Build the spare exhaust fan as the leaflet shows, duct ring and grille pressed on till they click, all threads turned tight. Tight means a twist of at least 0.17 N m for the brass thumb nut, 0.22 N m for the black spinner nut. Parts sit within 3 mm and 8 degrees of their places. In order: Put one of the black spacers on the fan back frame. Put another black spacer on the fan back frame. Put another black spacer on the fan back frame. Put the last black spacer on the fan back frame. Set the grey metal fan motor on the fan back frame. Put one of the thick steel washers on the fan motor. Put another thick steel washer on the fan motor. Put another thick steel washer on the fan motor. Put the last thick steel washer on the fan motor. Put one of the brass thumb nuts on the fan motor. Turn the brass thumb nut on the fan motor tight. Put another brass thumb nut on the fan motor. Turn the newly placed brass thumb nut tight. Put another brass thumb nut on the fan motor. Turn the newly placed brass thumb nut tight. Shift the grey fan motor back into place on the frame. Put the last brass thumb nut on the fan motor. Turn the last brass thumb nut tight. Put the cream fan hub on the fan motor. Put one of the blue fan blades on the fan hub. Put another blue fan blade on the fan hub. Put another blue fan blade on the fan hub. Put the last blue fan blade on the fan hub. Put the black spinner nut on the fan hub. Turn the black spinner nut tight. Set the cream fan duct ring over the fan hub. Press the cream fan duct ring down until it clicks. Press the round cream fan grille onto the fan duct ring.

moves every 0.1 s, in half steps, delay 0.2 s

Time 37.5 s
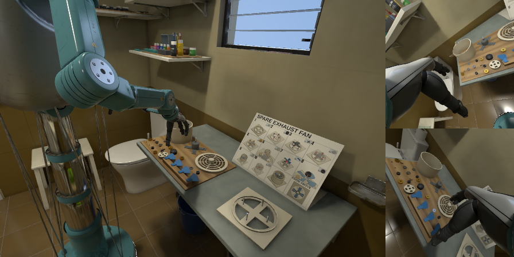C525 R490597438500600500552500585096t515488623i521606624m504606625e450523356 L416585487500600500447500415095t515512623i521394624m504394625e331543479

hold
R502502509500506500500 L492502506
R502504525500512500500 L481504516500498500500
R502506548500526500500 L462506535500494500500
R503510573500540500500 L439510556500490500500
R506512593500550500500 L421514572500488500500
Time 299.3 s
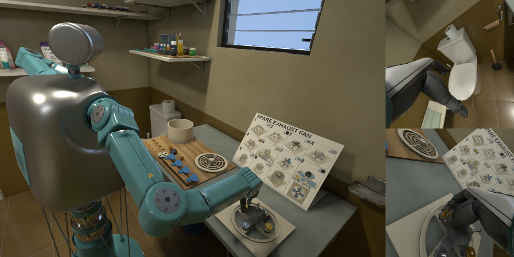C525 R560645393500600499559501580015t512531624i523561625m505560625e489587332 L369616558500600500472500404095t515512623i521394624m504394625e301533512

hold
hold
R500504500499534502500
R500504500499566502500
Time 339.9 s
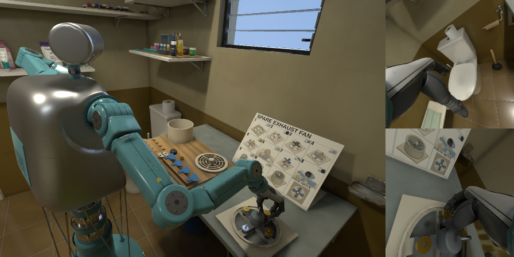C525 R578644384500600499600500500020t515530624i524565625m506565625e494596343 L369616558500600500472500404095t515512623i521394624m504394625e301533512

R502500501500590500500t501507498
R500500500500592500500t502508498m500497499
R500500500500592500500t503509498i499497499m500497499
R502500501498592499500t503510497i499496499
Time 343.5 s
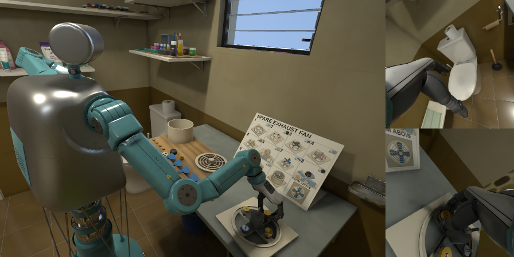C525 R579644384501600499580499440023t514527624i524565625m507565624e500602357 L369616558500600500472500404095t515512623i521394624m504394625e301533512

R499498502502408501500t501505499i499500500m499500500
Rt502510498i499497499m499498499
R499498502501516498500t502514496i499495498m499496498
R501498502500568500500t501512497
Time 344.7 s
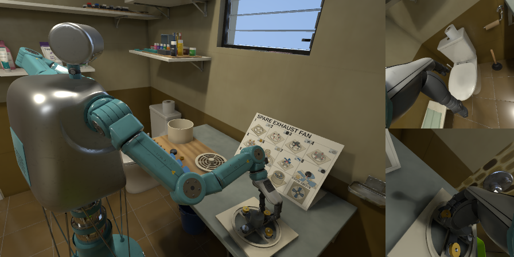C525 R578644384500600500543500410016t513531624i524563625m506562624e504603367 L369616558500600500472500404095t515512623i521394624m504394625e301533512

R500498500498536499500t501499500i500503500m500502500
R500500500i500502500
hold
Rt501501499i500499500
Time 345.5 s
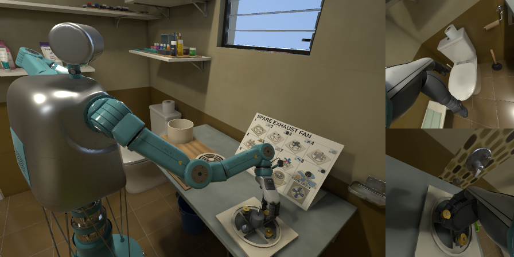C525 R579644384501600500508500400021t513529624i524565625m506564624e509600382 L369617558500600500472500404095t515512623i521394624m504394625e301533512

R500500500500408500500
R500500500499408502500
R500500500501410502500
R501500498502410501500t499502500e468470409
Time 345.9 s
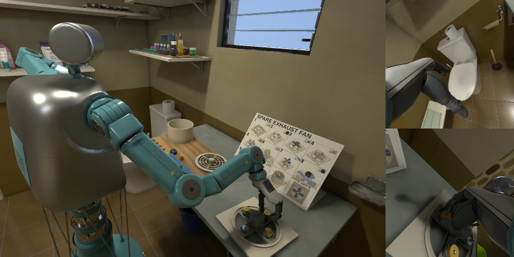C525 R579644384501600499564499423021t515528624i524565625m506564624e503603364 L369617558500600500472500404095t515512623i521394624m504394625e301533512

R501498498502408499500t501499500i500499500m501500501
R500498500500408500500t501501500i500501500m501501501
R500498500500420500500t501506499i499498500m500499500
R502498501502482499500t501511497i499496499m500496498
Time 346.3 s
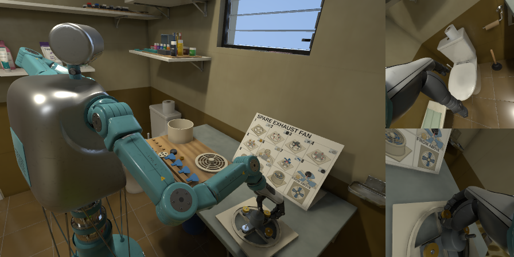C525 R579644384500600500598500478021t515528624i524565625m506565625e497598346 L369616558500600500472500404095t515512623i521394624m504394625e301533512

R502498501502548499500t501512497i499495499m500495498
R502500501500584500500i500495499
R502498501500592500500
R501498498500592500500t501511497m499495499
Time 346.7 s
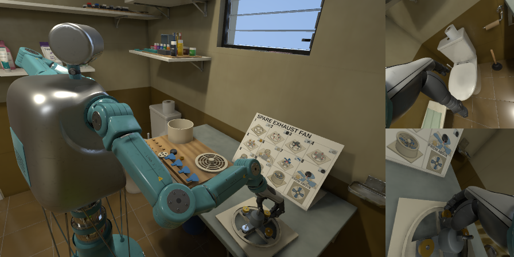C525 R578644384500600500598500478018t515531624i523563625m507564624e495596343 L369616558500600500472500404095t515512623i521394624m504394625e301533512

R501498498498590499500t502512497i499496499
R501498498498592499500i499495499
R501500498498592499500t501509498i499497499m500496499
R500500500500590500500t500503499i500499499m500499499
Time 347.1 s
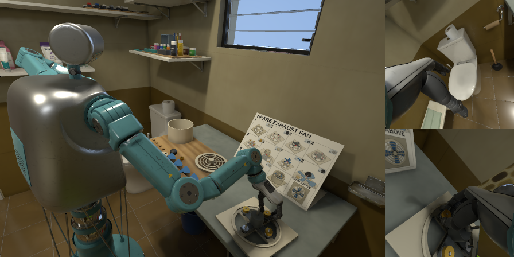C525 R579644384500600500563500423017t515531624i524563625m506563625e501602359 L369616558500600500472500404095t515512623i521394624m504394625e301533512

R498500499500576500500t500500499i500501500m500501500
R498500499498516499500t500499500i500502500m500502500e508490515
R500500500498450499500t500499500i500502500m500502500
R501500498500416500500
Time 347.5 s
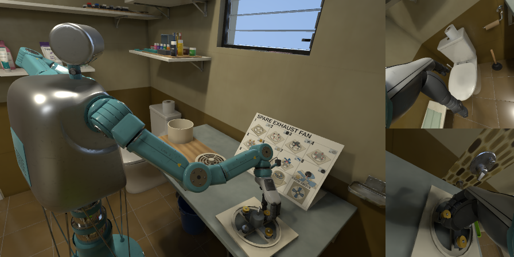C525 R579644384500600501511500401020t515529624i524563625m506564625e508601379 L370617558500600500472500404095t515512623i521394624m504394625e301533512

R500500500500408500500
R500500500500408500500
R499500502500408500500
R499498502502406501500e470468409
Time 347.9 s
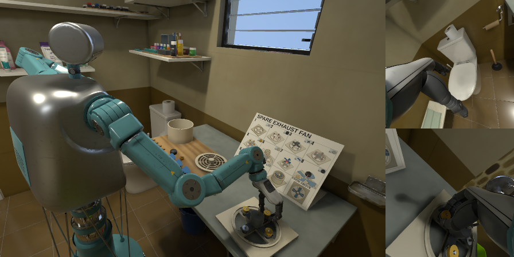C525 R579644384501600499563499423023t515527624i524565625m506565625e503603364 L369617558500600500472500404095t515512623i521394624m504394625e301533512

R499498502502406501500i500499501m501499501
R499498502502406501500t500502500i500501501m500501501
R499498502500420500500t501507499i500499500m500498500
R499498502501480498500t501511497i499496498m500495498
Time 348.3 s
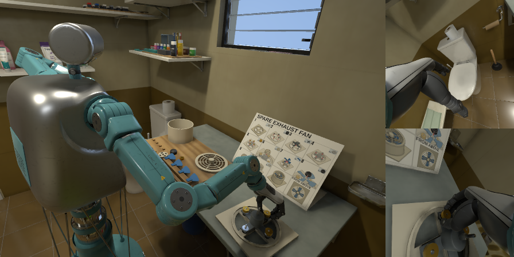C525 R579644384500600500597500477022t515528624i524565625m506565625e497597346 L369616558500600500472500404095t515512623i521394624m504394625e301533512

R499500502502546501500t501513497i499494498m500494498
R501500502502582501500t501509498i499495499m500497499
R502498501500590500500t502510498i499495499m500497499
R502498501498592499500t503511497i499495499m500497499
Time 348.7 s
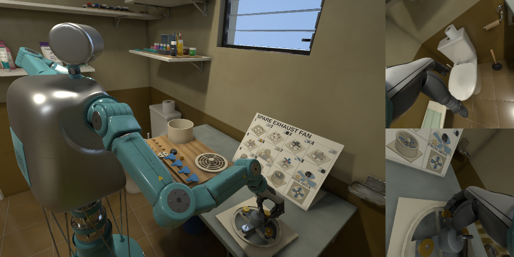C525 R578644384500600500597500478017t514532624i524564625m506563624e496595343 L369616558500600500472500404095t515512623i521394624m504394625e301533512

R502498501498592499500t503512497i499494499m500496499
R500498500498592499500
R500498500498590499500t502509498i499496499m500497499
R500500500498590499500t501503499i500499499m500499499
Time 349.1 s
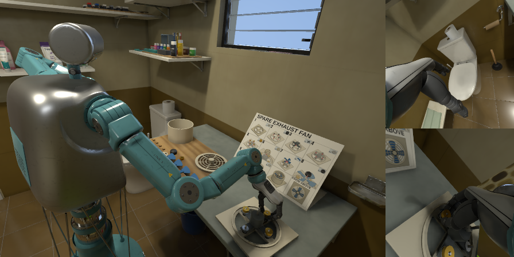C525 R579644384500600500563500423017t514531624i524564625m506562625e502602359 L369616558500600500472500404095t515512623i521394624m504394625e301533512

R500500500498578499500t500499500i500501500m500501500
R500500500500516500500i500502500m500502500e508490515
R500500500500450500500t501499500i500503500m500503500
R501500498500416500500t501499500
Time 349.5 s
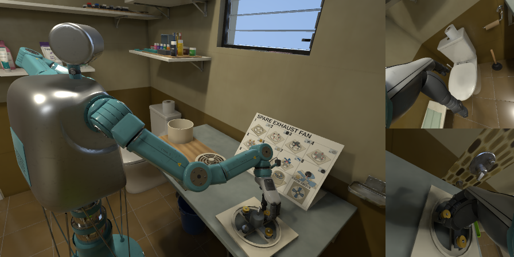C525 R579644384500600500511500401019t513530624i524564625m506563625e509601379 L369617558500600500472500404095t515512623i521394624m504394625e301533512

R500500500500410500500i500501500
R500500500500408500500
R500500500500408500500e469476401
R500500500502406501500t499500499
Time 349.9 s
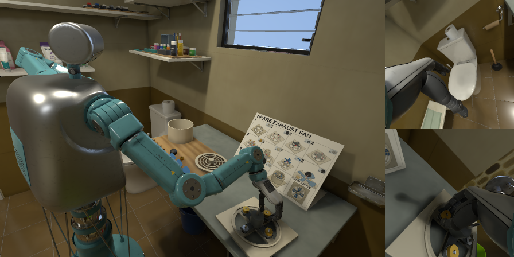C525 R579644384500600500563500422023t515528624i524567625m507565624e503602364 L369617558500600500472500404095t515512623i521394624m504394625e301533512

R499500502502406501500t500501500i500498500m500499501
R499498502502408501500t501502500i500499500m500501501
R499496502501420498500t501506499i500498500m500499500
R500498500501480498500t501511497i500496499m500496498
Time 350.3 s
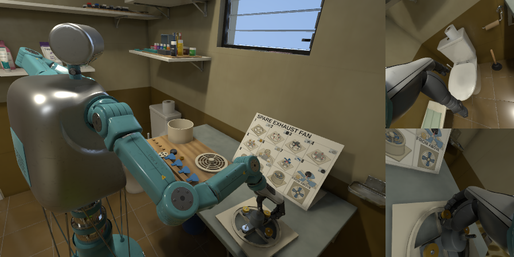C525 R579644384500600500597500478023t514528624i524566625m507565625e497596346 L369616558500600500472500404095t515512623i521394624m504394625e301533512

R500498500500546500500t501513497i499495499m500495498
R501498502502582501500
R502498501500590500500t502512497i499496499m499496499
R502498501500592500500i500496499m499495499
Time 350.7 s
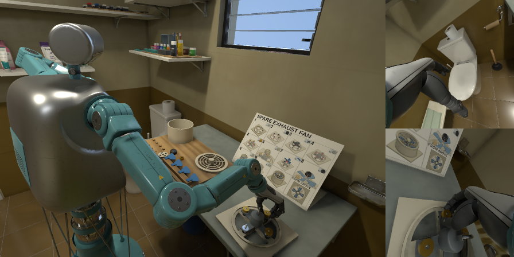C525 R578644384500600500598500478018t515531624i524564625m507564624e496595343 L369616558500600500472500404095t515512623i521394624m504394625e301533512

R502498499498592499500
R502500499498590499500
R500500500498590499500t502510498i499497499m500497499
R500498500498590499500t500503500i500499500m500499500
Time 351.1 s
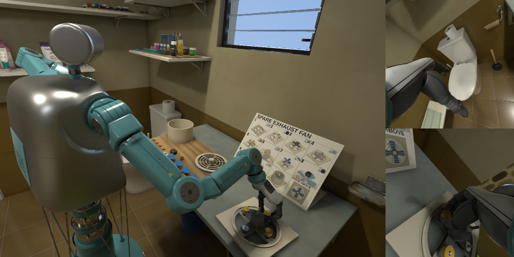C525 R579644384500600500563500423018t515531624i524563625m506563625e502601359 L369616558500600500472500404095t515512623i521394624m504394625e301533512

R500498500498584499500t500499500i500501500m500501500
R498500499498554499500i500502500m500502500
R498500499500520500500t501499500i500503500m500502500
Rt500499500
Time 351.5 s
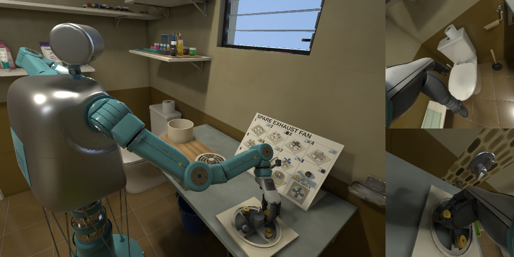C525 R579644384500600500507500400020t514529625i524564625m506564625e509600379 L369617558500600500472500404095t515512623i521394624m504394625e301533512

hold
Rt500500499i500499500
R502500501500480500500i500499500
R502500499500446500500e479514439
R501500498500420500500t500499500i500501500m500501500
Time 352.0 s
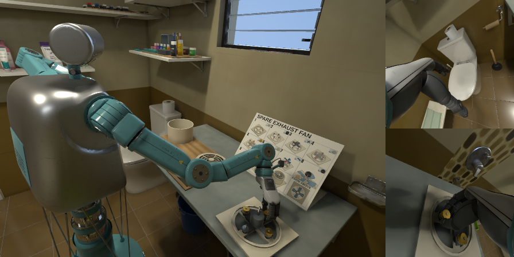C525 R578644384500600500504500400023t515528624i524566625m506565625e510599381 L369617558500600500472500404095t515512623i521394624m504394625e301533512

R498500499500410500500
R500502500500410500500
R500500500500410500500
R500500500502410501500
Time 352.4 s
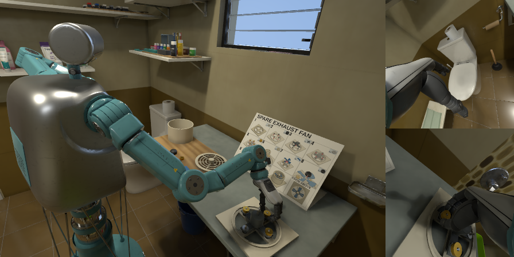C525 R579644384500600500551499414024t515527624i524566625m506566625e504602366 L369616558500600500472500404095t515512623i521394624m504394625e301533512

R499500502502408501500
R499500502502408501500t500504500i500496500m500496500e476456427
R500498500502410501500
hold
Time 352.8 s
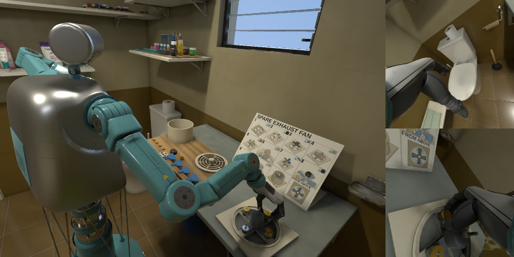C525 R579644384500600500593500463024t515527624i524567625m506566625e498597348 L369616558500600500472500404095t515512623i521394624m504394625e301533512

R502500501500518500500i499500500m500500499
R502500501500570500500t500506498i499498499m500498498
R500500500501590498500
R501500498501592498500t502507498i500497499m500497499
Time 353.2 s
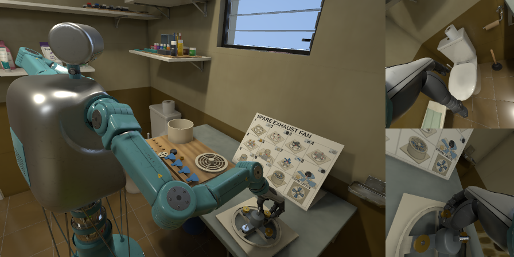C525 R579644384500600500600500493019t515530624i524564625m506564625e496592341 L369616558500600500472500404095t515512623i521394624m504394625e301533512

R500498500500592500500t503508498i499496499
R502498501500592500500t503510498
R502498501498592499500i499496499
R500498500498592499500t501505499i500498500m500499500
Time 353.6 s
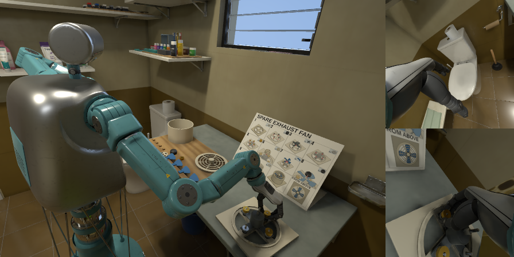C525 R578644384500600501575500434018t514531623i524564625m506562624e501600356 L369616558500600500472500404095t515512623i521394624m504394625e301533512

R501498498498590499500t500500499i501500500m500501500
R500498500t500499500i500501500
R500500500498482501500t501499500i500502500m500502500
R501502498500430500500e474510421
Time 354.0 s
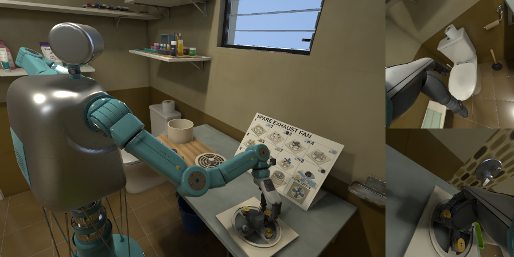C525 R579644384501600500519500402019t513530624i524564625m506563624e508601376 L369616558500600500472500404095t515512623i521394624m504394625e301533512

R501500498500412500500
R500500500500408500500
R500500500500408500500
R498500499502408501500
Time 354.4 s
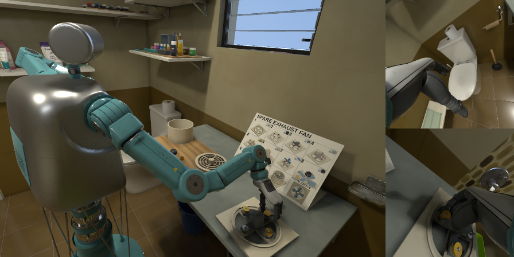C525 R579644384501600500550499413022t514528624i524566625m506565624e505601366 L369616558500600500472500404095t515512623i521394624m504394625e301533512

R500500500502408501500t499501499
R500500500500408500500t501500500i500499500m500500501
R500498500500410500500t501504500i500498500
Rt501508499i499496499m500498499
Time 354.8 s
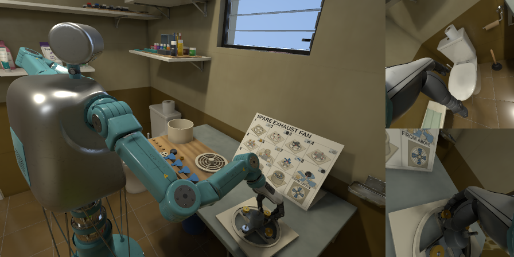C525 R579644384500600500593500462022t514529624i524566625m506565624e498596347 L369616558501600500472500404095t515512623i521394624m504394625e301533512

R502498501502518501500t501512497i499495498m500495498
R502500501502570501500
R502500501500588500500t501511497i500495499m500495499
R501498498500592500500
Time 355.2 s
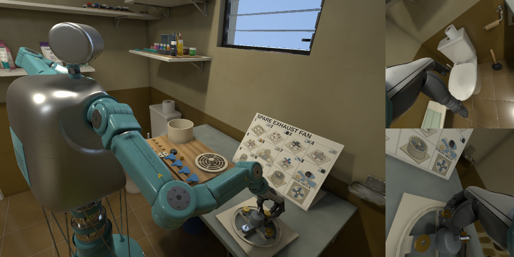C525 R578644384500600500600500493018t515531624i523564625m506564624e496592341 L369616558500600500472500404095t515512623i521394624m504394625e301533512

R501498498498592499500
R500500500498592499500t502512497i499495499m500495498
R500500500498590499500t502511497i499496499e536508590
R501500498498590499500t501506499i499498500m500498500
